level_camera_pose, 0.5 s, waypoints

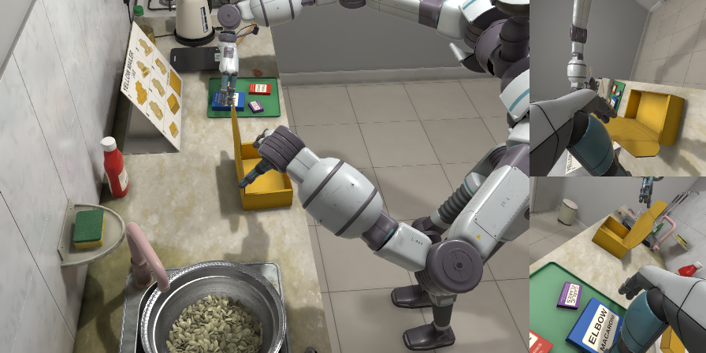R -115 1137 1578, -11 99 0, -2 0 -100, 119, tips 22 -14 152, 30 130 153, 6 130 155. L -16 978 1018, -54 82 20, -32 3 -95, 119, tips 21 14 152, 30 -130 154, 5 -130 154. Base. Camera 2112, 1 71 70, 100 -1 0
R471784645489599500498500400119t500500500i500500500m500500500 L496744504446582520468503405119t500500500i500500500m500500500 B500500500

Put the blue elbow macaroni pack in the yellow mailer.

R471793647490599500498500400107t500508502i500493502m500494500 Lt501500500i499500500
